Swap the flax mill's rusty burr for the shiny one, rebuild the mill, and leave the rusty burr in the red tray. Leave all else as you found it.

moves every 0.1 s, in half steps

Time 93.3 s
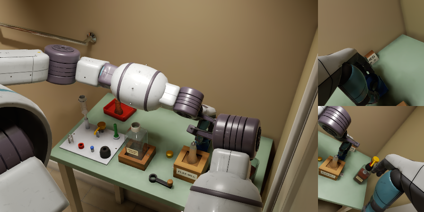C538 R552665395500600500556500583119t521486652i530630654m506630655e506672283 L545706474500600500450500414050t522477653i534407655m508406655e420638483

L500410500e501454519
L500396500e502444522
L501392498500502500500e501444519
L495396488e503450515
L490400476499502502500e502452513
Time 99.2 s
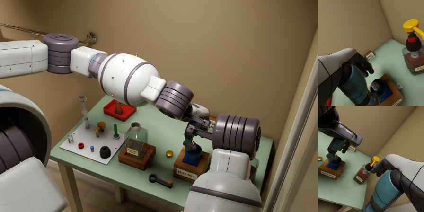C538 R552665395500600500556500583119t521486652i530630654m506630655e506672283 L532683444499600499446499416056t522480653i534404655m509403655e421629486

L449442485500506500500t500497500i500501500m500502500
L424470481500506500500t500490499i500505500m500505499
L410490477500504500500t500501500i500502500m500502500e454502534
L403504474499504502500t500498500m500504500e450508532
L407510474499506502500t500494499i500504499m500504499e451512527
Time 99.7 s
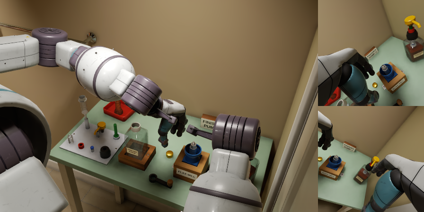C538 R552665395500600500556500583119t521486652i530630654m506630655e506672283 L509678438500600499442500419045t521475653i534409655m509409654e410628495

L416532474501506503500t500499500i500501500m500501500e453524520
L429556479501508503500e457534513
L453580486499508502500e465540506
L476594494500506500500i500499500e473542499
L493594496500504500500e482542492
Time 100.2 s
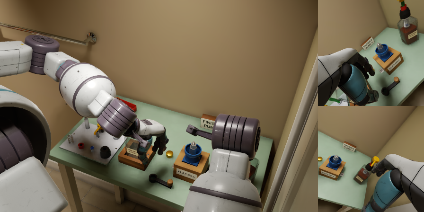C538 R552665395500600500556500583119t521486652i530630654m506630655e506672283 L496696435500600500437500423043t521474653i534410655m509410654e399637498

L498584499500504500500e486536492
L498566499e488530493
L500546500498502499500e491520495
L500522500e495508497
Le498504499
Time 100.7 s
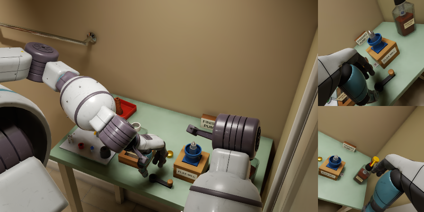C538 R552665395500600500556500583119t521486652i530630654m506630655e506672283 L496709435500600500435500424044t521474653i534410655m509410654e397643496

hold
L500500500
L500502500500502500500t500498500i500501500m500501500
L503516499500506500500t500499500i499500500m499500500
L506530501500510500500t500493499i500503500m500503500
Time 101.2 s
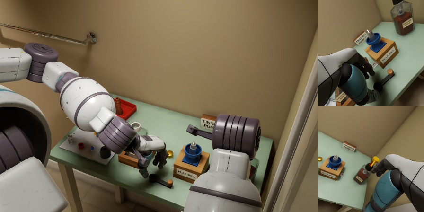C538 R552665395500600500556500583119t521486652i530630654m506630655e506672283 L497712435500600500433500426042t521473653i533410654m509411654e396644496

L504542500t500499500i500501500m500501500
L503544499t500499500e498516492
L499542497t501491498i500505499m500504499e499516493
L500534500t500500501i500501500m500501500
L498522499t500498500i500501500m500501500
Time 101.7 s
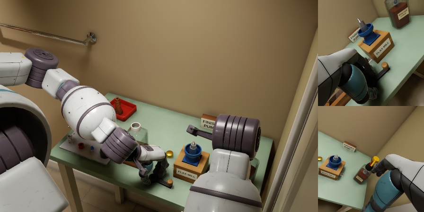C538 R552665395500600500556500583119t521486652i530630654m506630655e506672283 L497722435500600500431500427033t522467653i534414654m509414654e395648494

Lt499505501
Lt500502500
Lt500499500i500501500m500501500
Lt500495500i500504500m500504500
Lt500491500i500508500m500508500
Lt500490500i500510500m500510500
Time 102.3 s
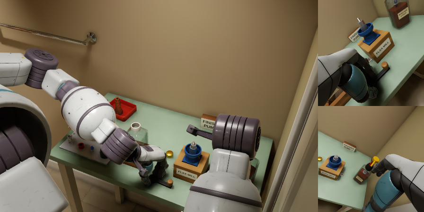C538 R552665395500600500556500583119t521486652i530630654m506630655e506672283 L497722435500600500431500427025t521464653i534419654m509419654e395649494

Lt500497500i500504500m500504500
Lt500497499i500501500
Lt501487495i499504498m499504497
Lt502477493i498509497m499509496
Lt502476492i498511496m499511495
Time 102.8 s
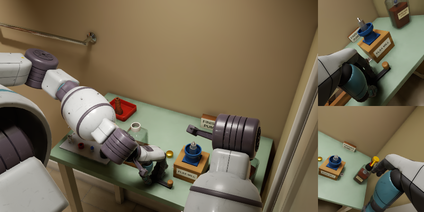C538 R552665395500600500556500583119t521486652i530630654m506630655e506672283 L497722435500600500431500427020t521460652i533420654m508421654e395649494

Li498513496
Lt503481494i499512497m500510497
Lt502486496i499509498m500507498
hold
L500496500
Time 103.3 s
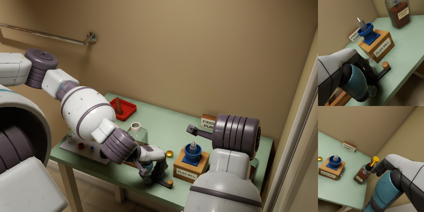C538 R552665395500600500556500583119t521486652i530630654m506630655e506672283 L497722435500600500431500427020t521461652i534420655m508421654e395649494

L500482500
L502462501
L502438501500498500500e509468509
L500418500500496500500t502484495i498510497m500508497e514460512
L500404500500492500500t502481494i498511496m500509496e517458511
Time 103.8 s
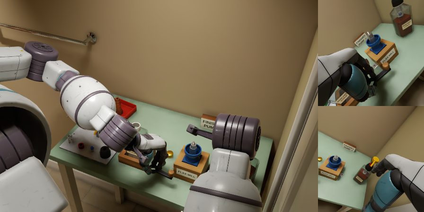C538 R552665395500600500556500583119t521486652i530630654m506630655e506672283 L497707435500600500433500426020t521461652i533420655m509421654e397643496

L500404500500490500500t502479493i498513496m500510496e518462508
L506400501502490501500t503478493m500511496e522458505
L513402505501490503500e527458501
L534414509499490502500e537460495
L558428516500488500500e545464488
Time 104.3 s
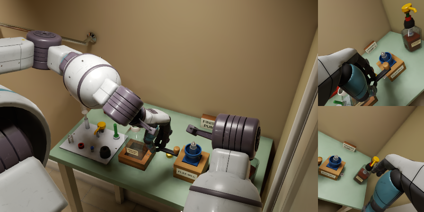C538 R552665395500600500556500583119t521486652i530630654m506630655e506672283 L502682436500600499441500419019t522461653i533421654m509422654e403632497

L577456522500488500500e553474479
L590476527500490500500e554480473
L595494527500490500500e552488467
L592500528501490498500e552490465
L579516523501492498500
